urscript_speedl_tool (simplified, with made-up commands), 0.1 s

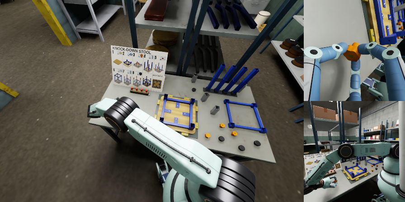R -135 727 372, 82 53 23, 49 -43 -76, 22, tips 0 -21 145, 14 7 143, -17 13 145. Base. Camera 783, 0 84 55, 100 0 0

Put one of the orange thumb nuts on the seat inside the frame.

speedl(in_tool([0.063, 0.037, -0.045, 0.00, 0.00, 0.00]), a=5)
rq_move(242)
set_thumb([0.000, 0.000, 0.000])
set_index([0.000, 0.000, 0.000])
set_middle([0.000, 0.000, 0.000])
set_base([0.000, 0.000, 0.00])
